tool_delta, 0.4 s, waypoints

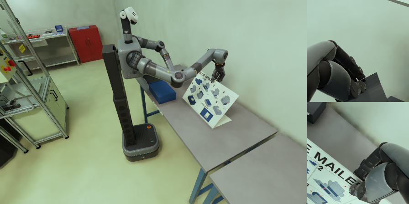R 443 606 952, -39 90 -19, 81 43 39, 0, tips 17 38 123, 24 52 125, 6 52 125, -13 52 120. L 399 688 1229, 82 55 18, -54 83 -12, 0, tips 17 -39 122, 24 -52 124, 6 -51 125, -12 -45 120. Base. Camera 1737, -3 64 77, 100 5 0

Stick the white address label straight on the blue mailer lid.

R501499499500500501500t502517494i499488495m500495498r500498499 L500481482500500500500t501490496i499506497m500505497r500500500 B500500500
